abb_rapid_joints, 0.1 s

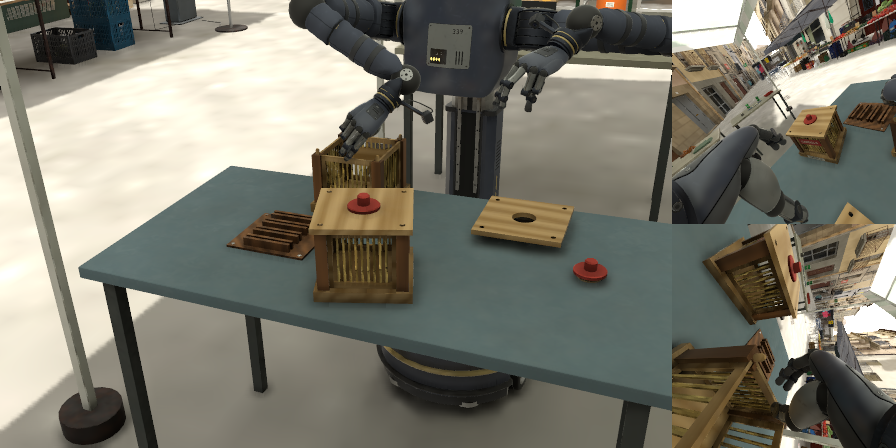R joints 106 11 -120 111 53 -96 84, 521 -95 169, 15 -61 -78, 99 14 8, 22, tips 15 28 125, 24 65 126, 7 65 125, -10 41 62, -22 40 56. L joints 107 87 -91 120 91 -47 19, 502 302 328, 24 -25 -94, -89 32 -32, 89, tips 15 6 124, 24 -99 125, 7 -99 125, -10 -40 66, -21 -39 60. Torso joints 692. Base. Camera 1951 721 783, -77 -46 -44, -50 87 -5
T_ROB_R: MoveAbsJ [106.5,11.4,-120.0,111.3,53.2,-95.6,84.0], vmax, fine, tool0;
T_ROB_R: g_MoveTo 22.4;
T_ROB_R: Set_thumb [14.7,27.9,124.7];
T_ROB_R: Set_index [23.9,65.5,125.5];
T_ROB_R: Set_middle [6.7,65.1,125.2];
T_ROB_R: Set_ring [-10.0,40.8,61.7];
T_ROB_R: Set_little [-21.7,39.8,55.7];
T_ROB_L: MoveAbsJ [106.9,86.7,-91.3,120.5,91.3,-47.1,18.9], vmax, fine, tool0;
T_ROB_L: g_MoveTo 89.4;
T_ROB_L: Set_thumb [14.8,5.6,124.3];
T_ROB_L: Set_index [24.0,-98.9,125.5];
T_ROB_L: Set_middle [6.7,-98.8,125.2];
T_ROB_L: Set_ring [-10.1,-40.3,66.2];
T_ROB_L: Set_little [-21.2,-39.5,59.7];
Set_torso [692.3];
Set_base [0.0,0.0,0.0];

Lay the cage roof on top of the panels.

T_ROB_R: MoveAbsJ [111.7,18.8,-115.9,111.6,61.1,-91.9,74.8], vmax, fine, tool0;
T_ROB_R: g_MoveTo 24.4;
T_ROB_R: Set_thumb [14.8,26.9,124.7];
T_ROB_R: Set_index [23.9,66.7,125.6];
T_ROB_R: Set_middle [6.7,65.9,125.3];
T_ROB_R: Set_ring [-10.0,40.8,64.0];
T_ROB_R: Set_little [-21.7,39.7,57.9];
T_ROB_L: MoveAbsJ [105.3,90.3,-92.3,121.4,95.5,-46.9,4.6], vmax, fine, tool0;
T_ROB_L: g_MoveTo 88.9;
T_ROB_L: Set_thumb [14.9,5.5,124.4];
T_ROB_L: Set_index [23.9,-98.9,125.5];
T_ROB_L: Set_middle [6.7,-99.0,125.2];
T_ROB_L: Set_ring [-10.1,-40.3,66.3];
T_ROB_L: Set_little [-21.2,-39.7,59.5];
Set_torso [694.3];
